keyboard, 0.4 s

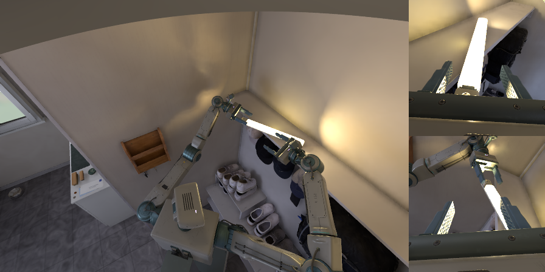R 284 682 580, -48 26 84, 72 -44 54, 72. L 215 752 826, 83 27 -48, -50 0 -87, 75. Camera 2445, -4 73 68, 100 6 0

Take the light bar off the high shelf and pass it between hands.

L> d11 f28 w1 e1 x10
